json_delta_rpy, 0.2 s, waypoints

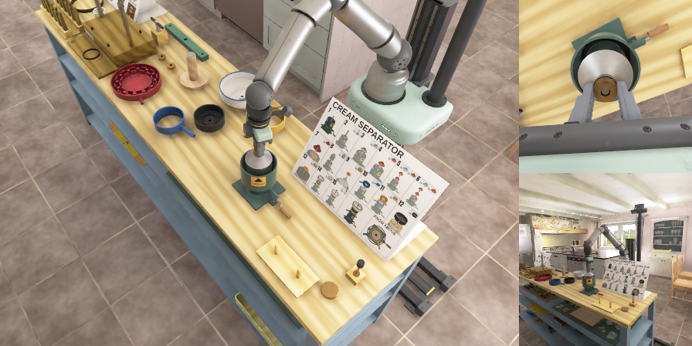R 611 -30 1019, 0 0 -100, 33 94 0, 30. Base. Camera 1159 660 2049, -38 -47 -80, -78 62 0

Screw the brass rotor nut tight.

{"arm": {"position": {"x": -0.1, "y": -0.3, "z": -0.2}, "rotation": {"roll": 0.0, "pitch": 0.0, "yaw": -1.0}, "grip": 0.20}, "base": {"forward": 0.1, "left": -0.2, "turn_left": 0.0}}
